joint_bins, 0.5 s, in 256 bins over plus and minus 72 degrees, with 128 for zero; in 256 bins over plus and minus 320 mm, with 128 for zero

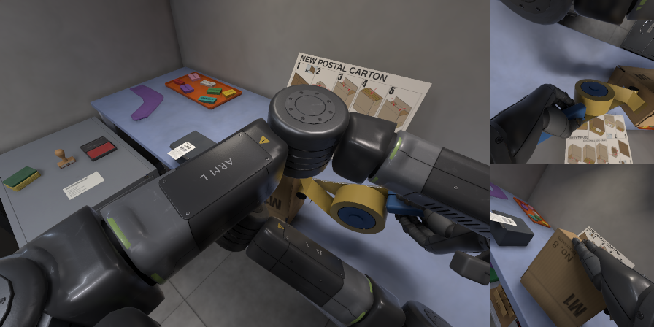R joints 55 -18 -76 92 -11 -87 62, 411 265 938, 44 18 -88, 81 35 47, 29, tips 55 104 74, 27 144 95, 5 154 101, -18 145 97, -41 125 83. L joints 100 -12 -99 78 66 -109 -45, 482 -31 991, 67 72 -19, 7 19 98, 14, tips 21 -33 124, 21 -65 126, 2 -59 125, -12 -51 120, -27 -56 108. Torso joints 263. Base. Head 35 40. Camera 93 48 1358, 59 44 -68, 57 -82 -4

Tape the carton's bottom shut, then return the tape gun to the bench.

128 128 128 128 128 128 128 39 128 128 128 128 128 128 128 128 128 128 129 127 128 128 128 130 127 129 126 129 123 121 1 126 128 128 128 128 128 128 128 128 128 128 128 128 128 128 128 128 128 128 128 128
